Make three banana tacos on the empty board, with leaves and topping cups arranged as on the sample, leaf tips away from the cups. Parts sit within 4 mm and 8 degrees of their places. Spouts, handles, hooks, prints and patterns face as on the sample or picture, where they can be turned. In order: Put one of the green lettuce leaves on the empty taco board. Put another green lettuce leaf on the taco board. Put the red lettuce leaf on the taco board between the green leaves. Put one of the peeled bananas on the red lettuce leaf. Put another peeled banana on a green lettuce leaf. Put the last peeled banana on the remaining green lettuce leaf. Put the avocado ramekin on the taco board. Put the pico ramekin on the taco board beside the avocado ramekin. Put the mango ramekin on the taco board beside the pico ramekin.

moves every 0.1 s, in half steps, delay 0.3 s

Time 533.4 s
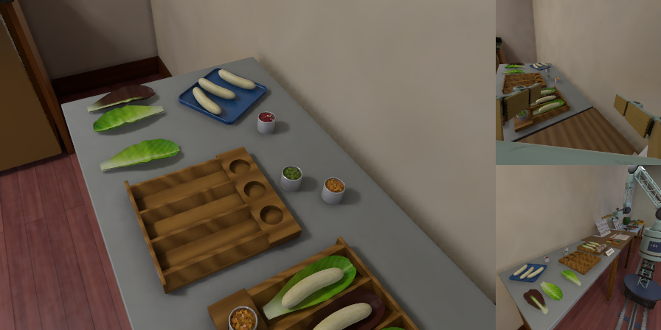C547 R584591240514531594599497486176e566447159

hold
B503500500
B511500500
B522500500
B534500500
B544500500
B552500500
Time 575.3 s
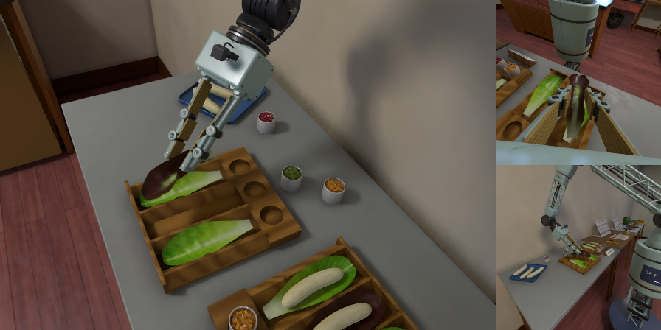C547 R475635385450568447428501569036e476480379

R522512471500524500500
R512512482500512500500
R506512489500504500500
hold
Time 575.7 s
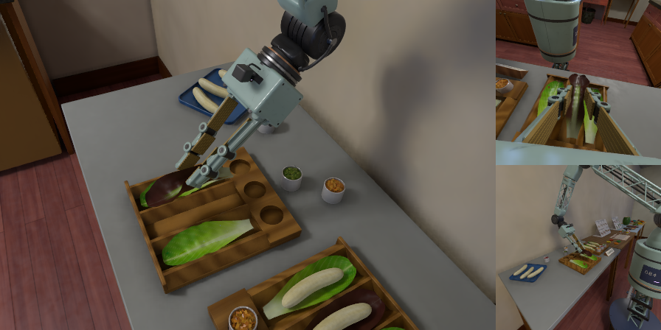C547 R481636376437568462449501586036e489478366

hold
hold
hold
R500506500
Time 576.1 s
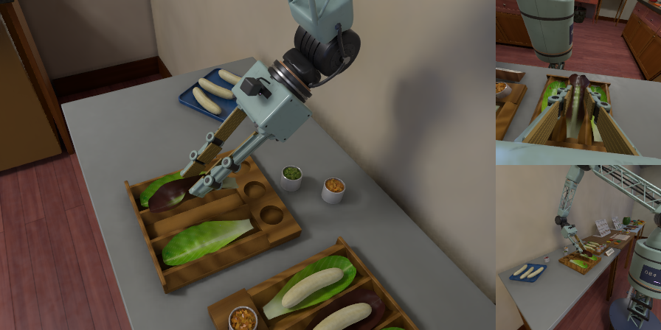C547 R482639374434568466454500589036e493480363

R500516500
R500530500
R500540500
R499546502500502500500
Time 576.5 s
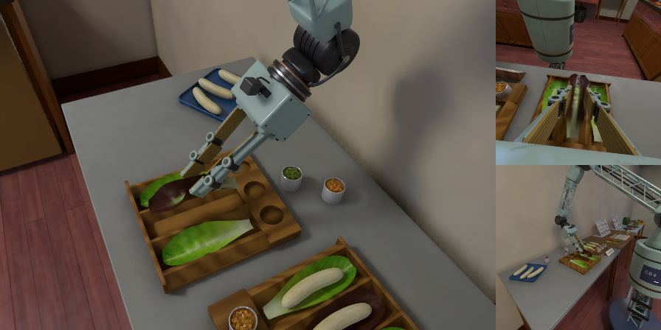C547 R482639374435568466454500589036e493480363

R499548502
R500540500
R501528498
R500516500
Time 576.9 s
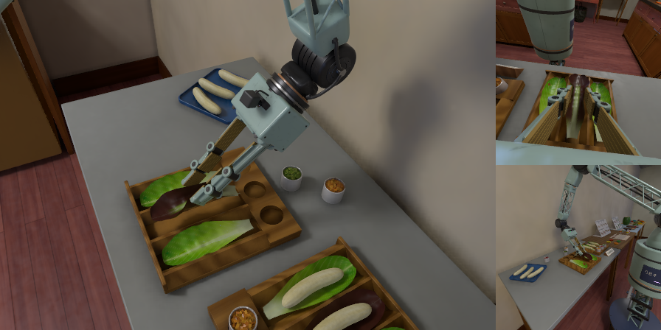C547 R482646374434567466454500589036e495485365

R500508500
R500504500
hold
hold
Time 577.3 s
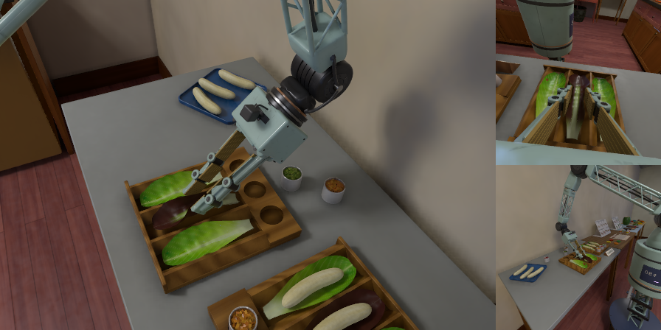C547 R482653374434567466455500589036e498490367

hold
R500500500500500500540
R500500500500500500540
R500500500500500500540
R500500500500500500540
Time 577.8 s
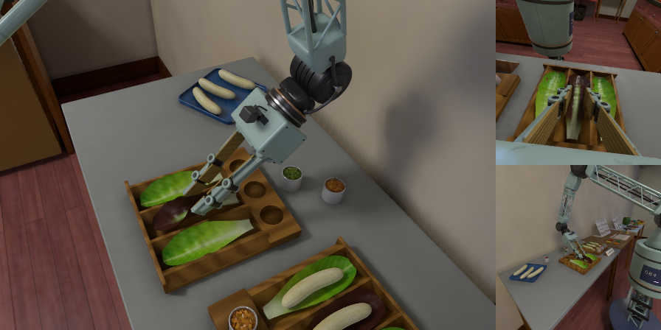C547 R482653374434568467455500589036e498490367

R500500500500500500531
hold
hold
hold
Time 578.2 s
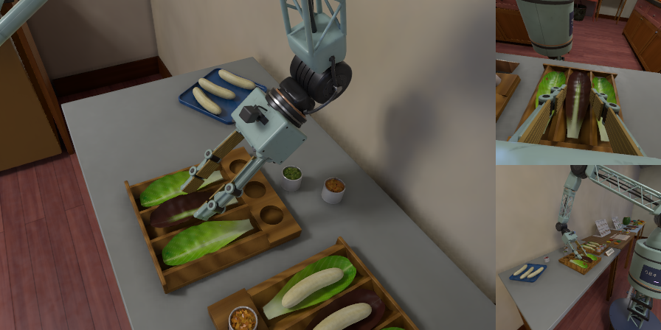C547 R482653374434568467455500589070e498490367

R500494500
R500486500
R500470500
R500450500
R500444500
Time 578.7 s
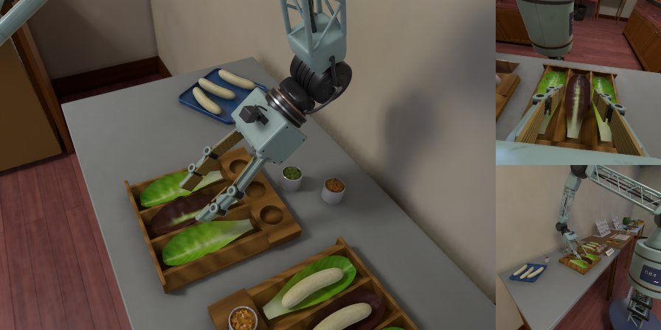C547 R482653374434568466455500589080e498490367

R500452500
R500468500
R500482500
R500492500
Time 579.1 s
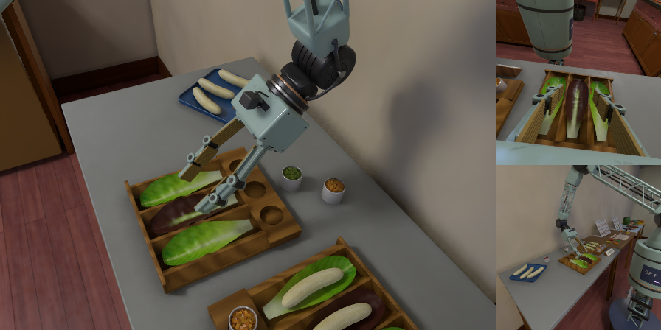C547 R482644374435568467455500589080e495483364

hold
hold
hold
R500500513498506499460
